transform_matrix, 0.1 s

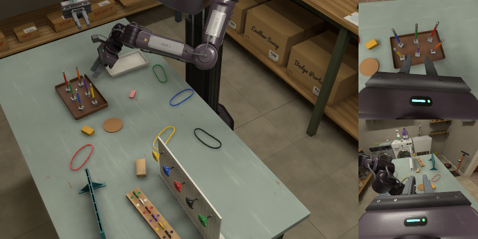R 479 -159 332, 44 86 -26, 89 -46 0, 23. L 495 -131 124, 53 -37 -76, -57 -82 0, 34. Base. Camera 1276 940 1191, -53 -43 -73, -62 79 -1
right matrix: 0.117 0.890 0.441 0.479 0.227 -0.456 0.860 -0.159 0.967 0.000 -0.255 0.332; gripper: 0.023
left matrix: 0.627 -0.569 0.532 0.495 -0.435 -0.823 -0.367 -0.131 0.646 -0.001 -0.763 0.124; gripper: 0.034
base: 0.000 0.000 0.000

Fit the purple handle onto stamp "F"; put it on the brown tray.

right matrix: 0.116 0.890 0.441 0.479 0.228 -0.456 0.860 -0.159 0.967 0.001 -0.256 0.332
left matrix: 0.628 -0.568 0.532 0.490 -0.436 -0.823 -0.364 -0.128 0.645 -0.003 -0.765 0.164
